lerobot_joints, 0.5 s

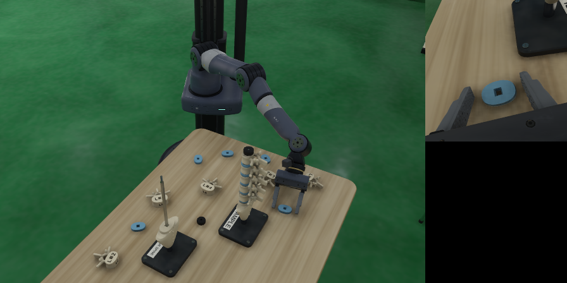R joints -35 84 21 -53 50 -103, 784 345 15, 77 -20 -61, -26 -97 0, 69. Torso joints 422. Base. Camera 1759 182 1089, -77 -7 -63, -8 100 0
{"j1.pos": -35.2, "j2.pos": 83.6, "j3.pos": 21.3, "j4.pos": -53.1, "j5.pos": 49.6, "j6.pos": -102.8, "grip.pos": 62, "t1.pos": 422.4, "forward.pos": 0.0, "left.pos": 0.0, "turn_left.pos": 0.0}

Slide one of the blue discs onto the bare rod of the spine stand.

{"j1.pos": -35.2, "j2.pos": 83.6, "j3.pos": 21.3, "j4.pos": -53.1, "j5.pos": 49.6, "j6.pos": -102.9, "grip.pos": 38, "t1.pos": 422.4, "forward.pos": 0.0, "left.pos": 0.0, "turn_left.pos": 0.0}
